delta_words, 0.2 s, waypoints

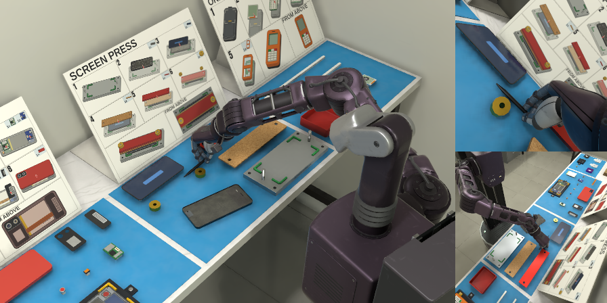R -58 1092 1213, 3 100 3, -82 0 58, 2, tips 13 32 104, 21 47 105, 4 46 104, -8 34 49, -17 32 45. Base. Camera 1105, 0 66 75, 100 0 0

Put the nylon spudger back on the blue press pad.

R right 0 close 2t500499500i500501500m500501500r500500500l501500500 B500500500
